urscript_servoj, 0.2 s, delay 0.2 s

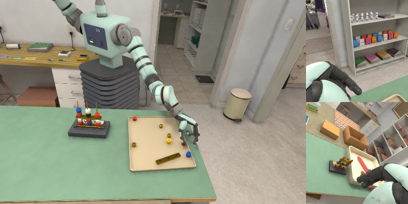R joints 151 47 -85 89 -108 112 -143, 405 4 474, 0 0 -100, 100 0 0, 81, tips 13 -10 103, 18 89 104, 3 90 105. L joints 15 45 43 76 17 -88 125, 361 802 52, 52 39 -76, 60 -80 0, 18, tips 13 -18 104, 13 -60 105, 6 -36 63. Torso joints 237. Base. Camera 882 936 536, -73 -44 -53, -56 82 9
servoj([2.6285, 0.8214, -1.4863, 1.5475, -1.8821, 1.9477, -2.4884]) # right
rq_move(0) # right
set_thumb([0.013, -0.010, 0.103]) # right
set_index([0.018, 0.089, 0.104]) # right
set_middle([0.003, 0.090, 0.105]) # right
servoj([0.2590, 0.7892, 0.7543, 1.3231, 0.2972, -1.5384, 2.1804]) # left
rq_move(199) # left
set_thumb([0.013, -0.018, 0.104]) # left
set_index([0.013, -0.060, 0.105]) # left
set_middle([0.006, -0.036, 0.063]) # left
set_torso([0.237])
set_base([0.000, 0.000, 0.0000])

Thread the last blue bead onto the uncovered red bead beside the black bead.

servoj([0.3201, 0.8281, 0.6856, 1.1425, 0.2345, -1.4046, 2.1878]) # left
set_index([0.013, -0.061, 0.105]) # left
set_middle([0.006, -0.036, 0.062]) # left
set_base([0.000, 0.000, 0.0003])
